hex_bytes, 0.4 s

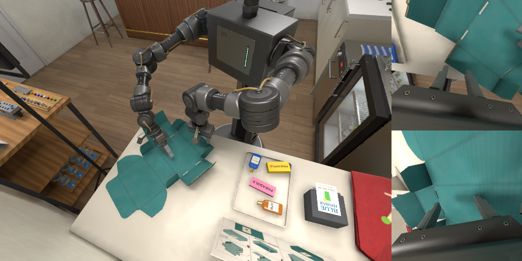R -208 811 463, 39 79 -47, -51 61 60, 79. L -22 727 485, 7 100 7, -89 3 45, 40. Base. Camera 852, -7 80 59, 100 8 0

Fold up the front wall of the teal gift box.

8008008008008008004546D78D381179B899495A26800800800
